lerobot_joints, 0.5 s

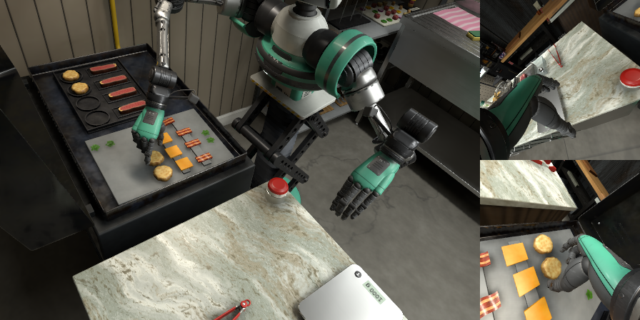R joints 106 26 -116 89 78 -38 39, 569 -6 53, 0 0 -100, 83 56 0, 47, tips 15 4 124, 15 90 125, 6 43 74, -10 40 66, -21 39 60. L joints -7 49 59 122 69 -106 -5, 322 495 194, 0 0 -100, -100 0 0, 96, tips 15 12 123, 21 -106 124, 4 -106 125, -13 -107 122, -28 -104 102. Torso joints 299. Base. Camera 943 668 848, -52 -46 -72, -76 64 14
{"right_j1.pos": 105.9, "right_j2.pos": 26.1, "right_j3.pos": -115.7, "right_j4.pos": 88.6, "right_j5.pos": 78.0, "right_j6.pos": -38.1, "right_j7.pos": 38.9, "right_grip.pos": 49, "right_thumb_x.pos": 15.0, "right_thumb_y.pos": 4.0, "right_thumb_z.pos": 124.1, "right_index_x.pos": 15.2, "right_index_y.pos": 89.6, "right_index_z.pos": 125.5, "right_middle_x.pos": 6.1, "right_middle_y.pos": 43.4, "right_middle_z.pos": 74.0, "right_ring_x.pos": -10.1, "right_ring_y.pos": 40.4, "right_ring_z.pos": 66.2, "right_little_x.pos": -21.3, "right_little_y.pos": 39.1, "right_little_z.pos": 59.5, "left_j1.pos": -6.9, "left_j2.pos": 48.6, "left_j3.pos": 58.6, "left_j4.pos": 122.2, "left_j5.pos": 68.6, "left_j6.pos": -105.7, "left_j7.pos": -4.6, "left_grip.pos": 100, "left_thumb_x.pos": 15.0, "left_thumb_y.pos": 12.0, "left_thumb_z.pos": 123.1, "left_index_x.pos": 21.1, "left_index_y.pos": -105.6, "left_index_z.pos": 124.2, "left_middle_x.pos": 3.9, "left_middle_y.pos": -106.2, "left_middle_z.pos": 125.3, "left_ring_x.pos": -12.6, "left_ring_y.pos": -106.9, "left_ring_z.pos": 121.5, "left_little_x.pos": -28.2, "left_little_y.pos": -104.4, "left_little_z.pos": 102.2, "t1.pos": 298.9, "forward.pos": 0.0, "left.pos": 0.0, "turn_left.pos": 0.0}

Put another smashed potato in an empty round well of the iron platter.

{"right_j1.pos": 103.5, "right_j2.pos": 25.6, "right_j3.pos": -116.4, "right_j4.pos": 87.8, "right_j5.pos": 75.2, "right_j6.pos": -36.5, "right_j7.pos": 40.4, "right_grip.pos": 42, "right_thumb_x.pos": 15.0, "right_thumb_y.pos": 10.0, "right_thumb_z.pos": 124.1, "right_index_x.pos": 15.2, "right_index_y.pos": 84.6, "right_index_z.pos": 125.5, "right_middle_x.pos": 6.1, "right_middle_y.pos": 43.5, "right_middle_z.pos": 73.9, "right_ring_x.pos": -10.1, "right_ring_y.pos": 40.5, "right_ring_z.pos": 66.2, "right_little_x.pos": -21.0, "right_little_y.pos": 39.0, "right_little_z.pos": 59.5, "left_j1.pos": -6.9, "left_j2.pos": 48.6, "left_j3.pos": 58.6, "left_j4.pos": 122.2, "left_j5.pos": 68.6, "left_j6.pos": -105.7, "left_j7.pos": -4.6, "left_grip.pos": 100, "left_thumb_x.pos": 15.0, "left_thumb_y.pos": 11.9, "left_thumb_z.pos": 123.1, "left_index_x.pos": 21.1, "left_index_y.pos": -105.6, "left_index_z.pos": 124.2, "left_middle_x.pos": 3.9, "left_middle_y.pos": -106.2, "left_middle_z.pos": 125.3, "left_ring_x.pos": -12.6, "left_ring_y.pos": -106.9, "left_ring_z.pos": 121.5, "left_little_x.pos": -28.2, "left_little_y.pos": -104.4, "left_little_z.pos": 102.2, "t1.pos": 298.9, "forward.pos": 0.0, "left.pos": 0.0, "turn_left.pos": 0.0}
